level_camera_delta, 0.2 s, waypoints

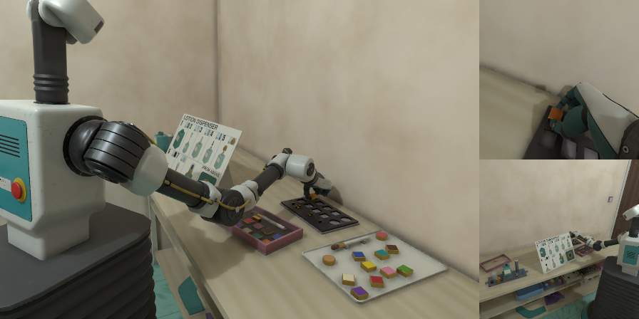R 268 504 1179, -5 90 44, 88 -16 44, 12, tips 15 28 124, 15 66 125, 6 45 63, -10 42 56, -22 41 51. Base. Camera 534, 0 30 95, 100 -1 0

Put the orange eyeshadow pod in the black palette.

R497501500501500502488t501514496i502487496m500500500r500500500l500500500 B500500500
